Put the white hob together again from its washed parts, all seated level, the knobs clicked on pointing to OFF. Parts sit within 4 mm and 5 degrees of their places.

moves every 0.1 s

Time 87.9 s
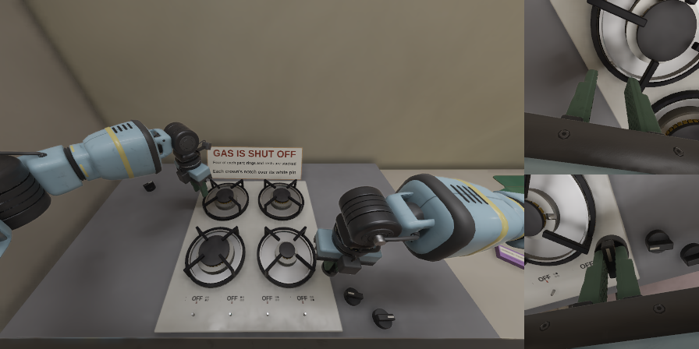C544 R541614287500600500600500492011e617558282 L445619349501600500581499441031e397551289 E500544

R455492496500486500500 L439506502500497500500e471502482
R455492495500486500500 L439505503500496500500e475501482
R455493493500487500500 L439505503500496500500e478501483
R457494492500488500500 L439505503500496501500e481502484
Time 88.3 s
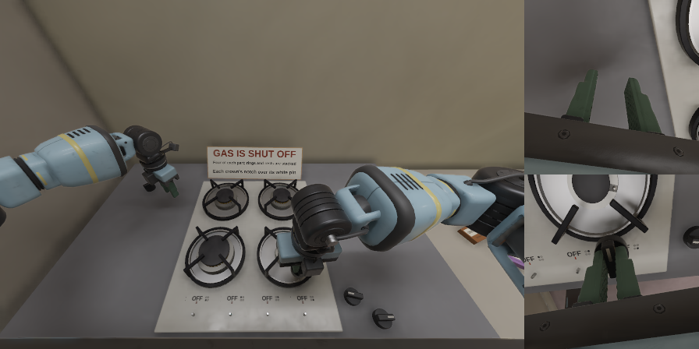C544 R524611285501600500599499511011e596558294 L421621350501600500584499445031e386551281 E500544

R461497492500489501500 L439506503500496501500e485502487
R466500494500490501500 L440504503501496500500
R476504496500492500500 L441505503500496500500
R484507497500495500500 L442505503500496501500
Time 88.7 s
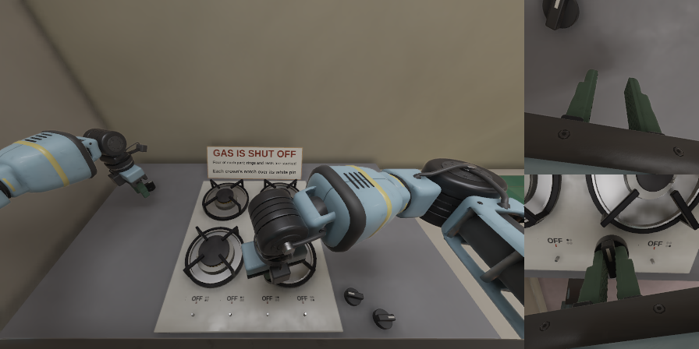C544 R507610282501600500596499528011e581558299 L391624351501600500587499451031e380553276 E500544

R492506499500497500500 L452504502
R498504500 L464503501501498500500
L478502501
R501501500 L489501501
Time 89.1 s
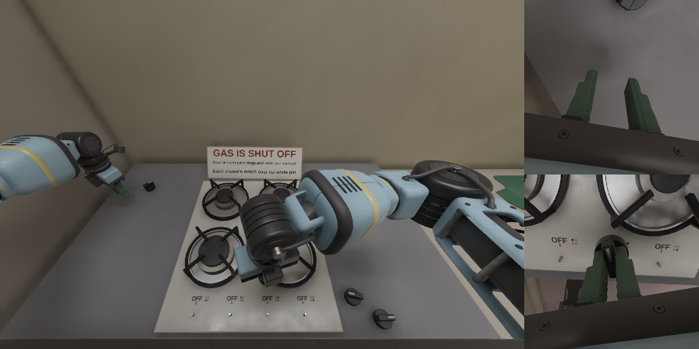C544 R504612281501600500595499530011e578559299 L374625351501600500589499454031e380555276 E500544

L496500501
hold
hold
hold
B499503496
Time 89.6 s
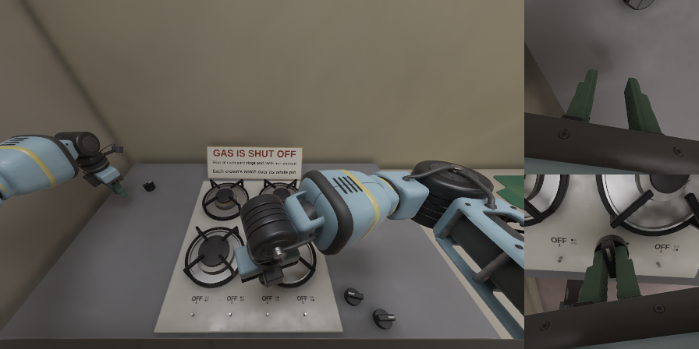C544 R504612281500600500595499530011e578559299 L373625351501600500589499454031e380555276 E500544

B496510488
B492517479
L498501499 B489523472
B488528466
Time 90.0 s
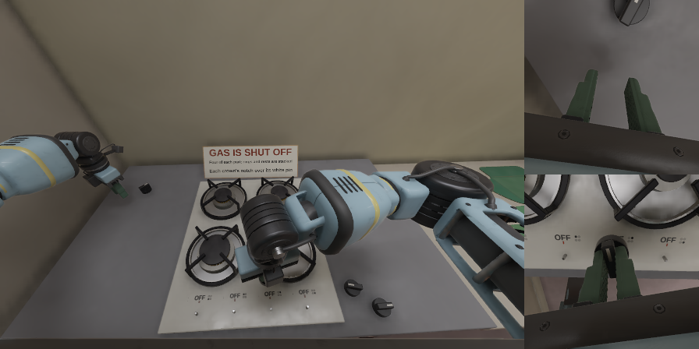C544 R504612281500600500595500530011e578559299 L373625351501600500589500454031e380555276 E500544

R499500499 B487531462
B486533459
B486534458
B486533459
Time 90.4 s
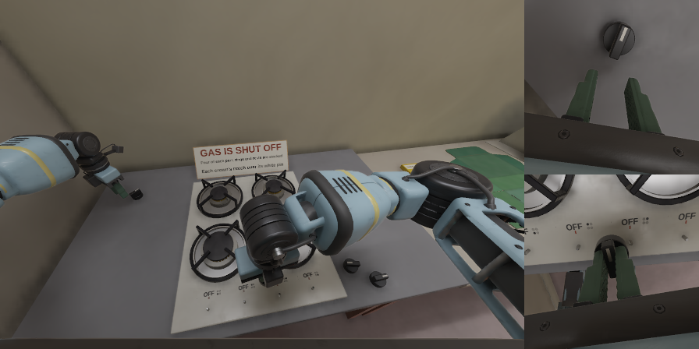C544 R504612281500600500595499530011e578559299 L373625351501600500589499454031e380555276 E500544

B487530462
B488526467
R501500501 B490522473
B493516480
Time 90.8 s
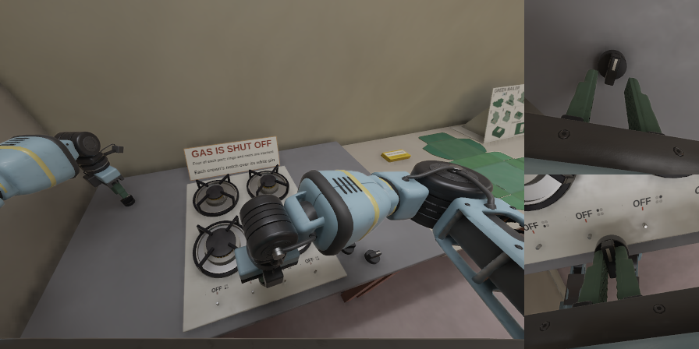C544 R504612281501600500595499530011e578559299 L373625351501600500589499454031e380555276 E500544

B496509489
hold
hold
hold
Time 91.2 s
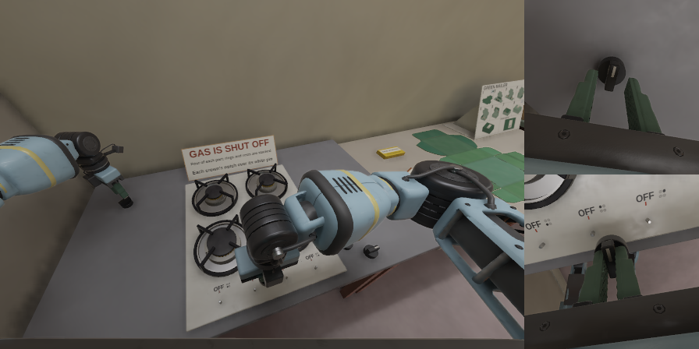C544 R504612281501600500595499530011e578559299 L373625351501600500589500454031e380555276 E500544

hold
hold
hold
hold
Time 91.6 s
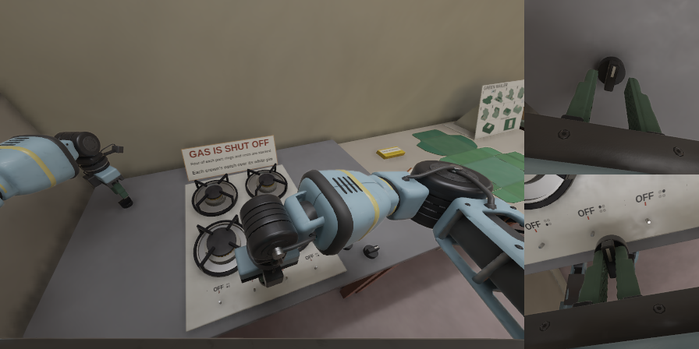C544 R504612281501600500595499530011e578559299 L373625351501600500589499454031e380555276 E500544

R496506499
R491514497
R486522495
R483526496
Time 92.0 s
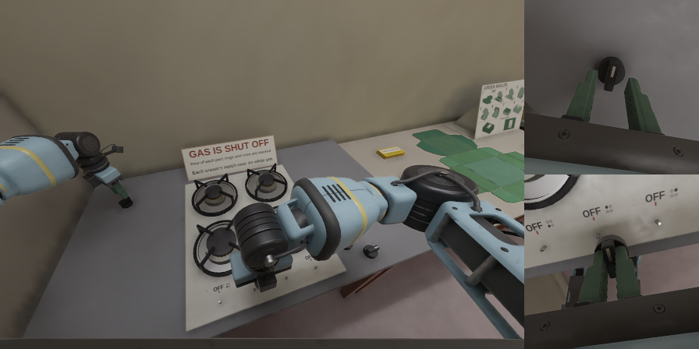C544 R501618280501600500595499530011e574563299 L373625351501600500589500454031e380555276 E500544

R487523496500500501500
R493517498
R497512499
R499510500
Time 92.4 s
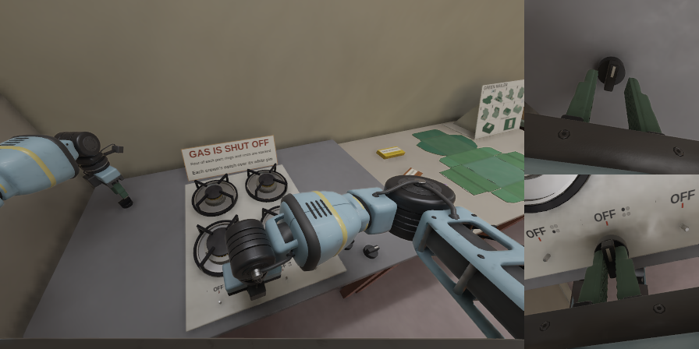C544 R497626279500600500595500530011e571568298 L373625351501600500589500454031e380555276 E500544

R500509500
R500509500
R501510500
R500512500
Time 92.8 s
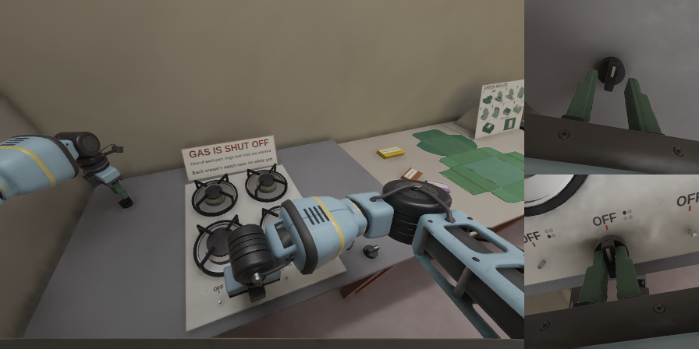C544 R497630279500600500595500530011e571570297 L373625351501600500589500454031e380555276 E500544

R500514500
R500515500
R500516500
hold
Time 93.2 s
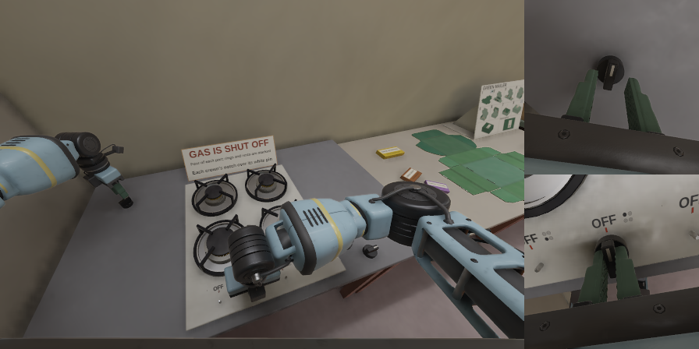C544 R497632280499600500595501530011e571570298 L373625352501600500589500454031e380555276 E500544

R500510499
R500505499
R500501499
R500498499
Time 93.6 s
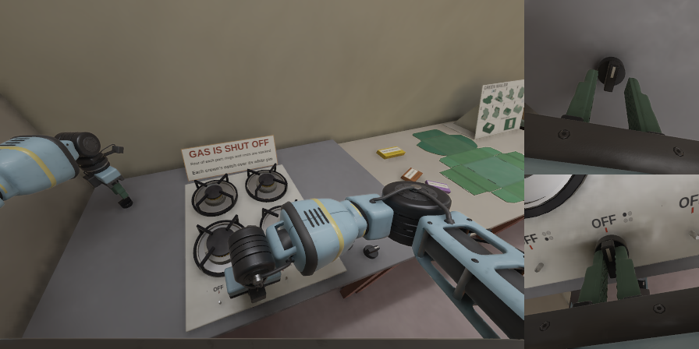C544 R497631279499600500595501530011e571570297 L373625351501600500589499454031e380555276 E500544

hold
hold
hold
hold
R500500500500500500500
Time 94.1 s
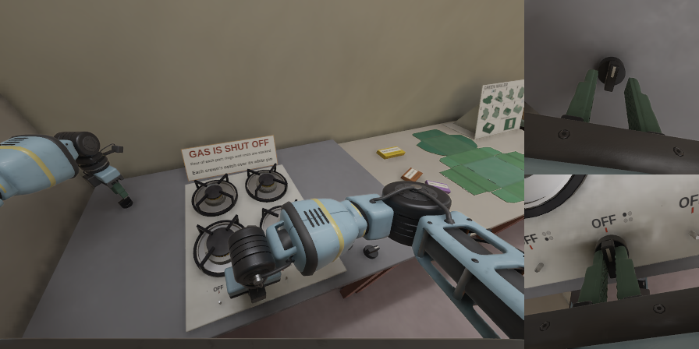C544 R497631279499600500595501530011e571570297 L373625351501600500589500454031e380555276 E500544

hold
hold
hold
R500500500500500500516
hold
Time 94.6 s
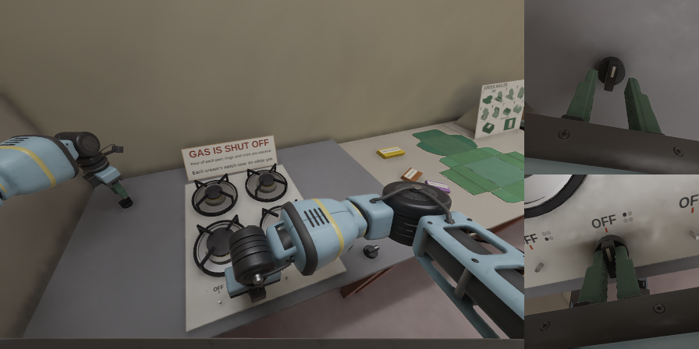C544 R497631279499600500595501530018e571570297 L373625351501600500589500454031e380555276 E500544

hold
hold
R500499500
R500492500
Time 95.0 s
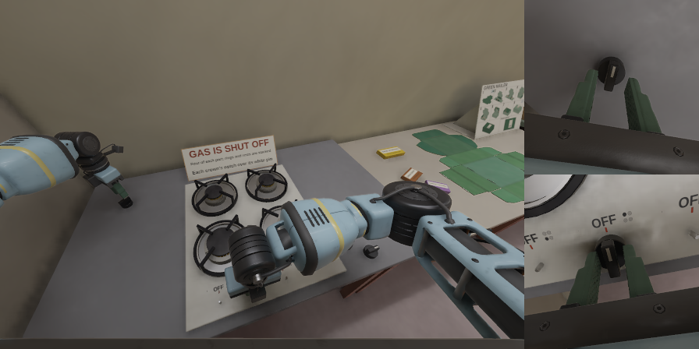C544 R497631279499600500595501530027e571570297 L373625351501600500589500454031e380555276 E500544

R501482500500501499504
R514479506500512499500
R531482514500524500500
R543489519500531501500
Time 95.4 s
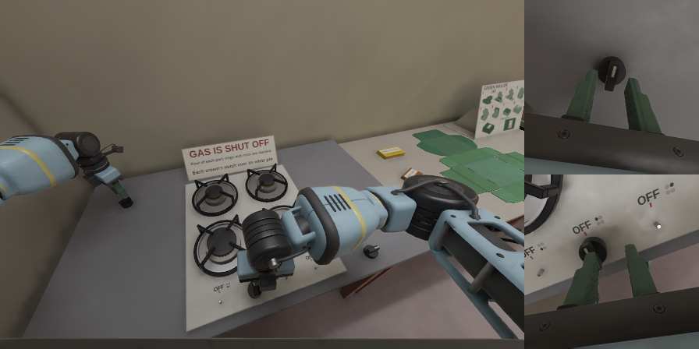C544 R506623283500600500600500506031e578566297 L373625351501600500589499454031e380555276 E500544

R546496521500533501500
R547500521500533500500
R547500522500533499500
R548500522500533499500
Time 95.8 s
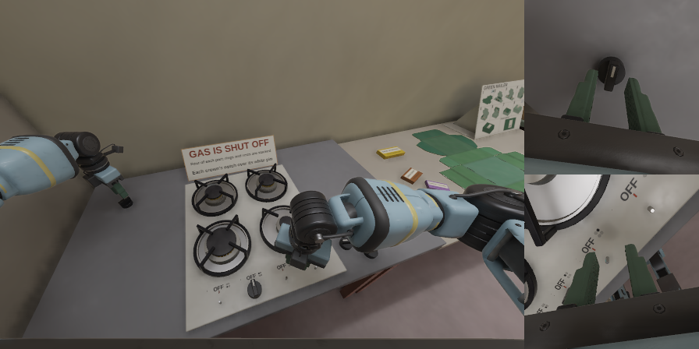C544 R524622292500600500593500463031e600565290 L373625351501600500589499454031e380555276 E500544

R548500521500533500500
R548501521500533500500
R548501522500533500500
R548501522500533500500
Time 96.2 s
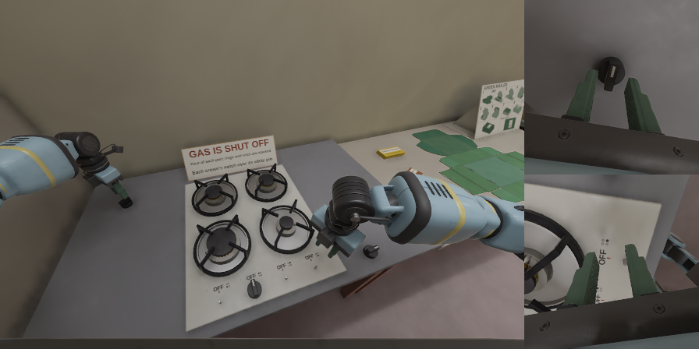C544 R548622302500600500558500418031e618564279 L373625351501600500589499454031e380555276 E500544

R547500522500533500500
R543500519500530499500
R537500516500526499500
R526500512500517500500
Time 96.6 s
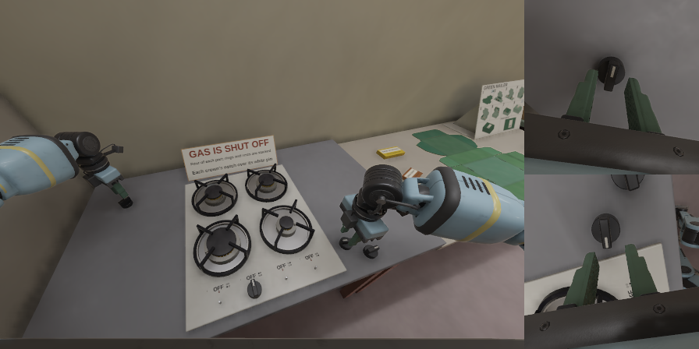C544 R565622310500600500518500402031e628562270 L373625351501600500589499454031e380555276 E500544

R514500507500507500500
R505500503
R501500501
R500500500501500500500
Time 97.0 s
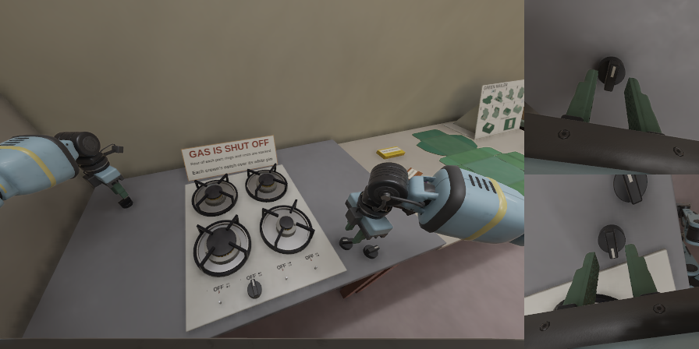C544 R568622312500600500515500401031e629561268 L373625351501600500589499454031e380555276 E500544

hold
R500501500
R500507500500501500500e499499502
R499516500500502500500
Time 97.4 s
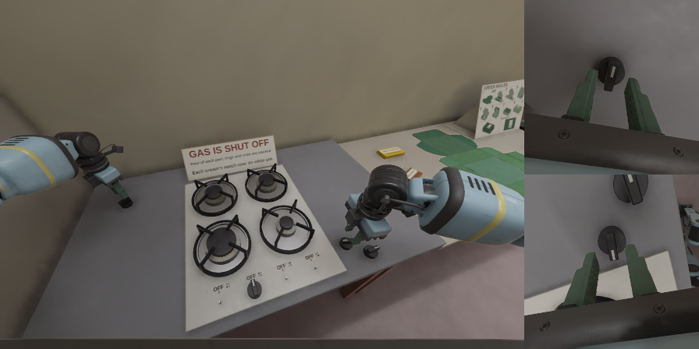C544 R568624311500600500514500401031e630561268 L373625351501600500589499454031e380554276 E500544

R499522500500502500500
R499524499500502500500
R500518499
R500509500500501500469
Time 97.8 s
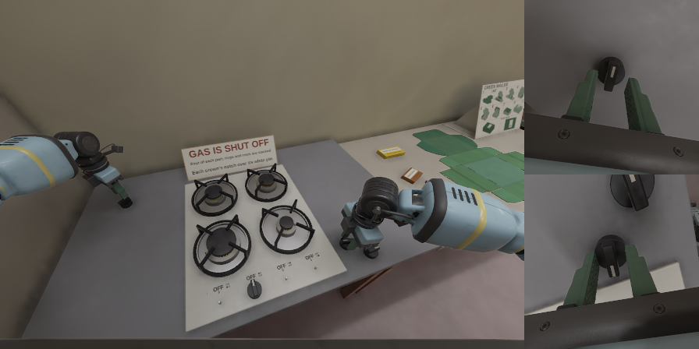C544 R567633311500600500511500401031e628564268 L373625351501600500589500454031e380554276 E500544

R500503500
hold
hold
R500500500
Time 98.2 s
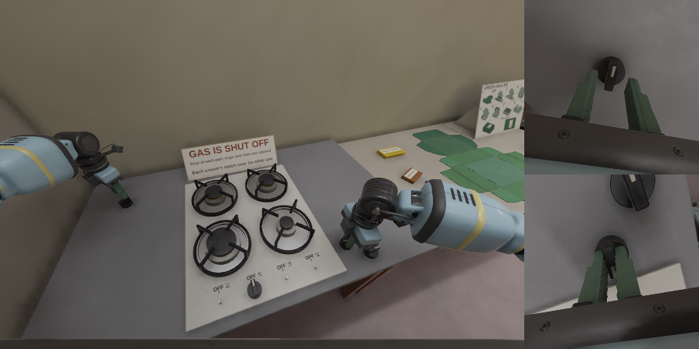C544 R567633311500600500511500401011e628565268 L373625351501600500589500454031e380555276 E500544

R499494500500502500500
R497487499500506500500
R489482494500514500500
R479482489500523500500
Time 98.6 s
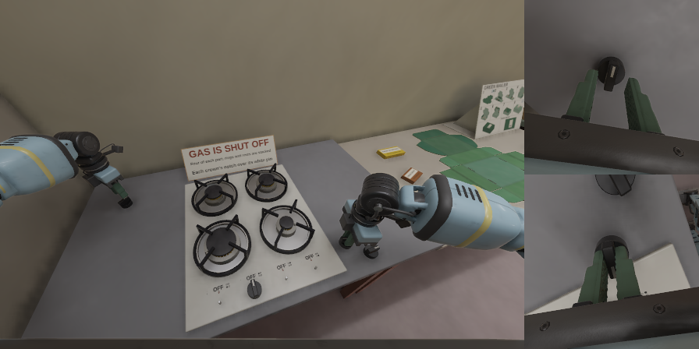C544 R565628310500600500500500400011e628564268 L373625351501600500589500454031e380555276 E500544

R471486484500528500500
R467490483500530500500
R466494482500530500500
R466496482500530500500e481507516
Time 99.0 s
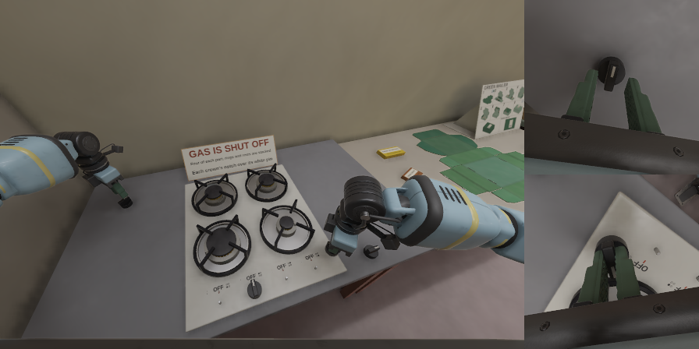C544 R550623302500600500452500412011e622567274 L373625351501600500589500454031e380555276 E500544

R467498482500530500500
R467498482500530500500
R466499481500530500500
R466497482500530500500
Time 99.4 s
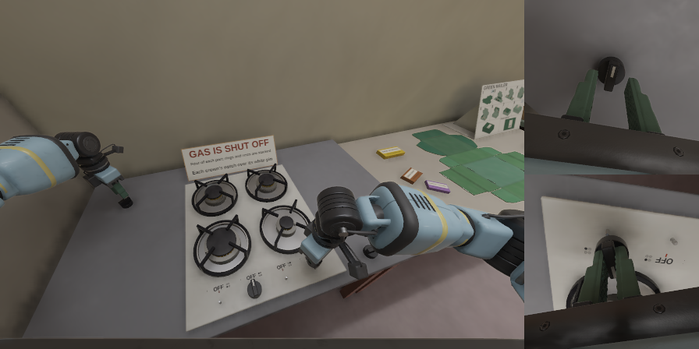C544 R535623294500600500418501442011e612572281 L373625351501600500589500454031e380555276 E500544

R469498483500528500500
R473499485500524500500
R481499490500516500500
R490499494500507500500
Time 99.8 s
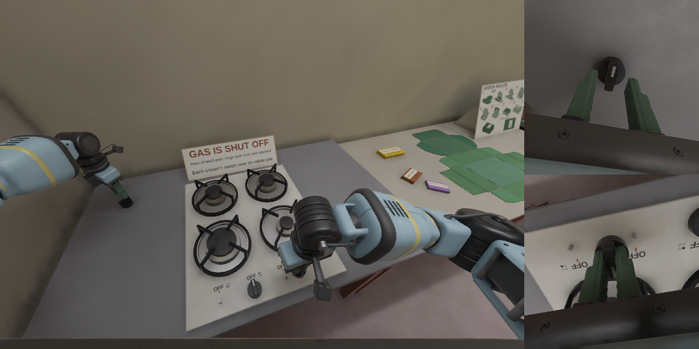C544 R525622288501600500405501469011e601577286 L373625351501600500589500454031e380555276 E500544

R496500498
hold
R500500500
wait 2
R494501498
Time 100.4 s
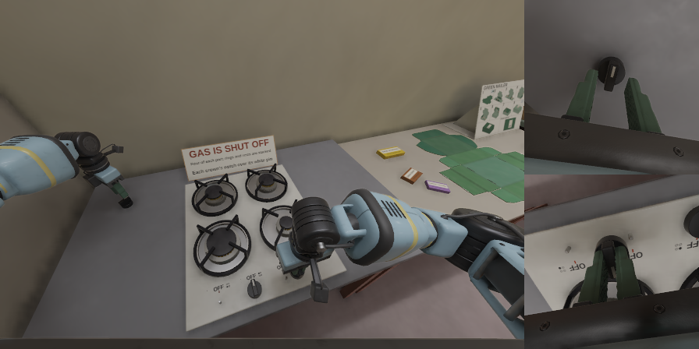C544 R525622288500600500405500469011e600577286 L373625351501600500589500454031e380555276 E500544

R487503496
R485506496
R488509497500500501500
R493510498
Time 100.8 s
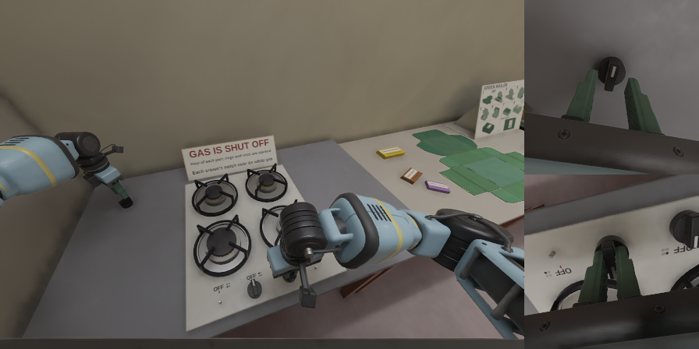C544 R519625286500600500405500469011e595580287 L373625351501600500589499454031e380555276 E500544

R498509499
R500509500
R500509500
R500511500
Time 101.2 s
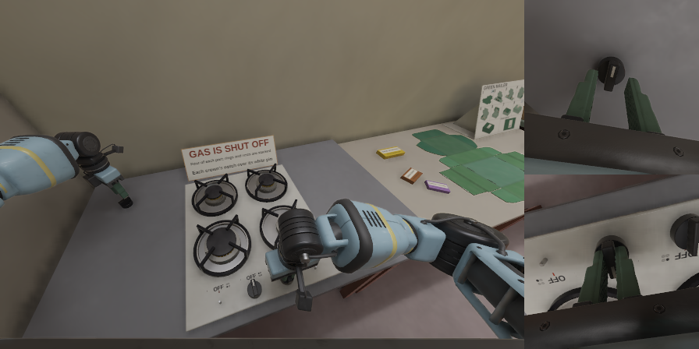C544 R518629286500600500405499469011e594582286 L373625351501600500589500454031e380555276 E500544

R500512500
R500513500
R500515500e501503499
R501516500
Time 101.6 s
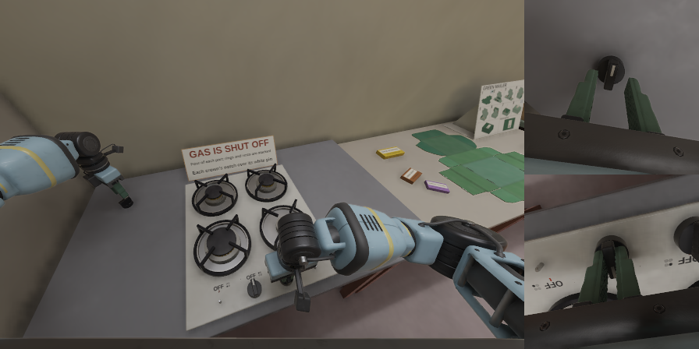C544 R518631287500600500405500469011e594583287 L373625352501600501589500454031e380555276 E500544

hold
R500511500
R500506500
R500502500
